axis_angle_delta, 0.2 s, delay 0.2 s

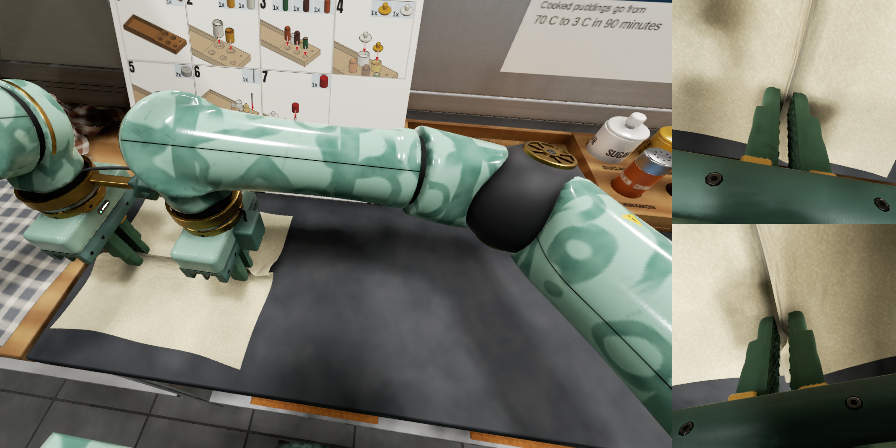R 384 167 13, -1 1 -100, 100 0 -1, 9. L 384 322 13, 0 0 -100, -100 0 0, 8. Base. Head 8 54. Camera 210 11 385, 58 9 -81, 15 -99 0

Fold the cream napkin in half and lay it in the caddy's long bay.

right position: 0.0 0.0 -0.2; rotation: -0.03 0.99 0.17 0.2; gripper: 0.0
left position: 0.0 0.0 -0.3; rotation: -0.54 0.71 -0.45 0.1; gripper: 0.0
base: 0.0 0.0 0.0
